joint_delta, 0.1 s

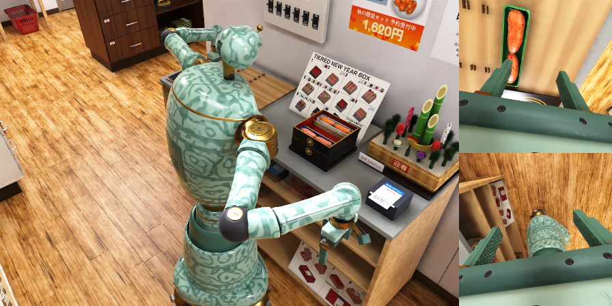R joints 105 135 -93 128 -130 114 -154, 164 -548 159, 1 0 -100, -94 -34 -1, 110. L joints 65 103 -72 87 125 -90 -61, 308 655 125, 0 0 -100, -95 -31 0, 69. Torso joints 292. Base. Camera -369 -1056 1112, 29 70 -65, 91 -41 -4

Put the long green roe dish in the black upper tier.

R500500499499500499499500 L500501501502500499501500 B521540501
